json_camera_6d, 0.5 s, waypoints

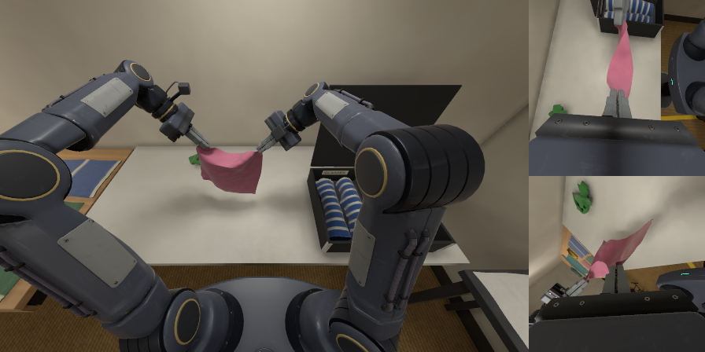R -10 -91 580, -69 47 55, 59 80 6, 2. L -190 -102 559, 55 55 63, 1 75 -66, 2. Base. Head 0 49. Camera 687, 0 -66 -75
{"right": {"position": [-0.010, -0.091, 0.580], "rotation": [0.408, -0.368, 0.836, 0.592, 0.803, 0.064], "gripper": 0.002}, "left": {"position": [-0.190, -0.102, 0.559], "rotation": [0.835, -0.369, -0.408, 0.009, 0.751, -0.660], "gripper": 0.002}, "base": [0.000, 0.000, 0.000], "head": [0.001, 0.851]}

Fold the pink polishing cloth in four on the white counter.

{"right": {"position": [0.004, -0.103, 0.595], "rotation": [0.633, -0.108, 0.767, 0.445, 0.861, -0.246], "gripper": 0.000}, "left": {"position": [-0.194, -0.110, 0.583], "rotation": [0.810, -0.391, -0.437, 0.009, 0.754, -0.657], "gripper": 0.000}, "base": [0.000, 0.000, 0.000], "head": [-0.002, 0.850]}
